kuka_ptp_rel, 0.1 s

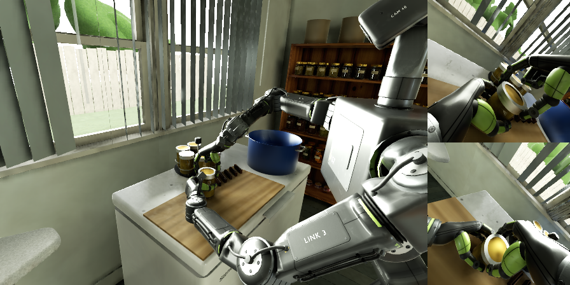R joints 94 55 -108 120 46 -72 90, 483 -227 112, 0 1 -100, 97 -23 0, 65, tips 15 7 124, 24 87 125, 6 87 125, -11 43 56, -22 41 51. L joints 43 0 -62 57 123 -27 -7, 483 -227 65, -39 -90 -21, -92 40 -1, 60, tips 16 -9 124, 20 -84 125, 4 -85 126, -12 -85 122, -27 -81 110. Torso joints 464. Base. Camera 309 562 527, 18 -92 -34, -98 -20 4

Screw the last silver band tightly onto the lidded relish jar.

R: PTP_REL {A1 -1.17, A2 -3.42, A3 1.48, A4 -2.16, A5 2.02, A6 -7.01, A7 8.27}
R: GRIP(49.8)
L: PTP_REL {A1 0.01, A2 -0.03, A3 0.01, A4 -0.05, A5 0.01, A6 -0.02, A7 -0.02}
L: GRIP(44.9)
L: SET_index({index_x 0.3, index_y -0.9, index_z 0.8})
